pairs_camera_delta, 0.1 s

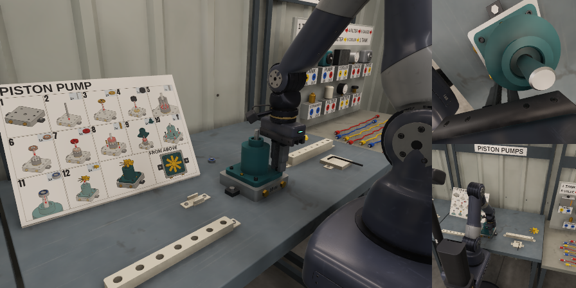R 163 56 719, -1 94 34, -55 -29 79, 13. Base. Camera 352, 1 -94 -34

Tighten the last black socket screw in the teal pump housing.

position x=+0 y=+0 z=-1 rotation rx=-0.1 ry=+5.3 rz=+1.9 grip=-13 | base forward=+0 left=+0 turn_left=+0.0
